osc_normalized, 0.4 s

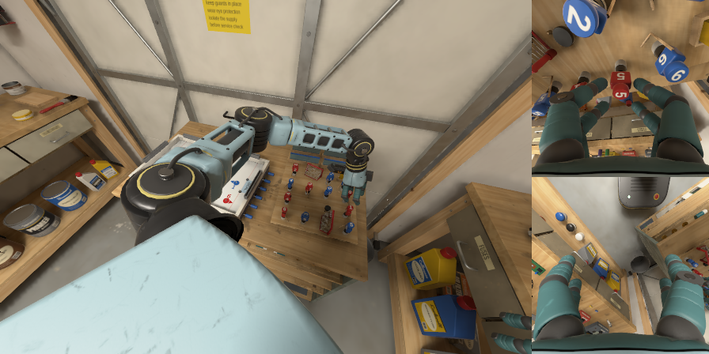R 358 -202 289, 0 0 -100, 0 100 0, 112, tips 19 -66 131, 19 66 131, -19 66 131, -19 -66 131. L 571 161 64, 10 -30 -95, 95 31 0, 32, tips 19 24 131, 19 -24 131, -19 -24 131, -19 24 131. Base. Head 53 50. Camera 100 62 601, 38 52 -77, 80 -60 0

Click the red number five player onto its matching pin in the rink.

[0.000, 0.000, 0.000, 0.000, 0.000, 0.000, -1.00, 0.000, 0.000, 0.000, 0.000, 0.000, 0.000, 0.000, 0.000, 0.000, 0.000, 0.000, 0.000, -0.003, -0.002, -0.009, 0.000, 0.000, 0.000, 0.64, 0.000, -0.057, -0.019, 0.000, 0.079, -0.025, 0.000, 0.079, -0.025, 0.000, -0.079, -0.025, 0.000, 0.000, 0.000, 0.000, 0.000]
